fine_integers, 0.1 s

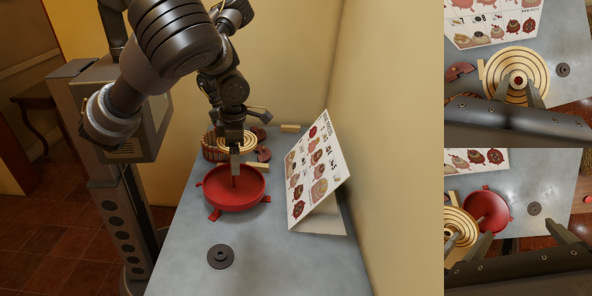R 380 -220 334, 0 0 -100, 0 -100 0, 110. L 382 -16 279, 35 -22 -91, -53 -85 0, 33. Base. Camera 384 -822 783, -5 82 -57, 100 2 -7
38013,-22037,33383,-31414,20,17,11000,38204,-1583,27900,28460,-8160,6115,3331,0,0,0

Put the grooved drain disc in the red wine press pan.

38017,-22017,33384,-31411,19,8,11000,36314,-4002,27381,27864,-9383,6125,41,-8,0,-6
